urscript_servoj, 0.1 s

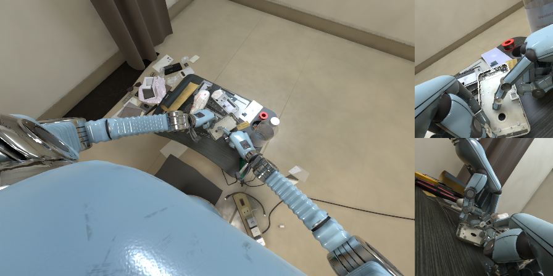R joints 50 39 -62 89 -2 -7 45, 534 64 272, 3 24 -97, 59 78 21, 0, tips 34 119 86, 32 166 127, 6 63 69, -9 58 62, -21 58 56. L joints 24 52 -29 111 12 -38 51, 539 170 295, -16 -16 -97, -97 18 13, 0, tips 17 -75 126, 17 -103 127, 7 -68 81, -9 -63 72, -20 -60 62. Torso joints 14. Camera 276 29 925, 31 19 -93, 52 -86 0
servoj([0.8719, 0.6834, -1.0797, 1.5530, -0.0266, -0.1254, 0.7817]) # right
rq_move(255) # right
set_thumb([0.034, 0.119, 0.086]) # right
set_index([0.032, 0.166, 0.127]) # right
set_middle([0.006, 0.063, 0.069]) # right
set_ring([-0.009, 0.058, 0.062]) # right
set_little([-0.021, 0.058, 0.056]) # right
servoj([0.4216, 0.9015, -0.5148, 1.9316, 0.2172, -0.6669, 0.8940]) # left
rq_move(255) # left
set_thumb([0.017, -0.075, 0.126]) # left
set_index([0.017, -0.103, 0.127]) # left
set_middle([0.007, -0.068, 0.081]) # left
set_ring([-0.009, -0.063, 0.072]) # left
set_little([-0.020, -0.060, 0.062]) # left
set_torso([0.014])

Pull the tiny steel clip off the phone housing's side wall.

servoj([0.8952, 0.6870, -1.1151, 1.5481, -0.0058, -0.2019, 0.7890]) # right
set_index([0.025, 0.143, 0.137]) # right
set_ring([-0.010, 0.058, 0.063]) # right
set_little([-0.020, 0.058, 0.056]) # right
servoj([0.4342, 0.9013, -0.5198, 1.9274, 0.2275, -0.6763, 0.8910]) # left
set_thumb([0.016, -0.074, 0.127]) # left
set_index([0.017, -0.096, 0.126]) # left
set_middle([0.007, -0.069, 0.081]) # left
set_ring([-0.009, -0.063, 0.071]) # left
